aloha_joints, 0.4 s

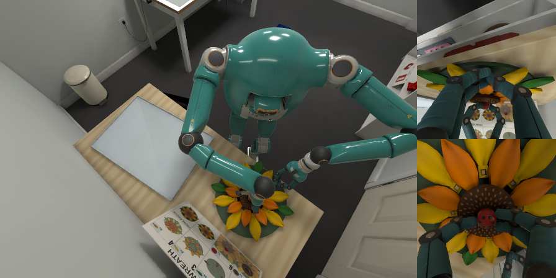R joints 90 31 -67 84 -104 90 60, 504 -17 823, 0 -1 -100, -99 -17 0, 27, tips 0 -23 129, 12 22 131, -12 21 130. L joints 81 70 -85 130 -130 44 127, 419 103 808, 30 -43 -85, 83 56 1, 0, tips 0 8 144, 12 0 143, -12 -2 146. Torso joints 439. Base. Camera 651 -150 1711, -42 -10 -90, -13 99 -5
[1.419, 1.225, -1.486, 2.261, -2.265, 0.764, 2.208, 0.00, 0.000, 0.008, 0.144, 0.012, 0.000, 0.143, -0.012, -0.002, 0.146, 1.565, 0.546, -1.175, 1.459, -1.819, 1.578, 1.041, 0.22, 0.000, -0.023, 0.129, 0.012, 0.022, 0.131, -0.012, 0.021, 0.130, 0.439, 0.000, 0.000, 0.000]

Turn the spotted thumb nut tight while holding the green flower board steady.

[1.413, 1.222, -1.490, 2.255, -2.269, 0.762, 2.207, 0.00, 0.000, 0.007, 0.144, 0.012, -0.004, 0.146, -0.012, -0.002, 0.145, 1.565, 0.546, -1.175, 1.459, -1.819, 1.578, 1.044, 0.32, 0.000, -0.029, 0.129, 0.012, 0.028, 0.131, -0.012, 0.028, 0.131, 0.438, 0.000, 0.000, 0.000]
